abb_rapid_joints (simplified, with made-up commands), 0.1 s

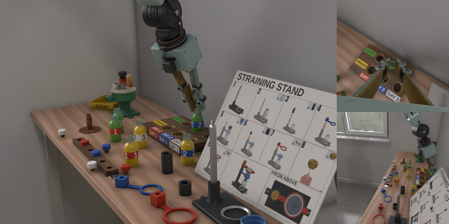R joints -26 63 84 -1 7 1, 969 455 117, 40 19 -90, 43 -90 0, 21. Torso joints 260. Base. Camera 230 -920 554, 40 87 -28, 90 -43 -5
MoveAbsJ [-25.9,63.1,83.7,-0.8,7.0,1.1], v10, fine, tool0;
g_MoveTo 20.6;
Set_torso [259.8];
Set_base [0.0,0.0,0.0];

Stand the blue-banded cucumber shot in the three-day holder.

MoveAbsJ [-25.9,63.5,83.7,-0.9,6.6,1.1], v40, fine, tool0;
g_MoveTo 0.2;
Set_base [0.0,-0.2,0.0];
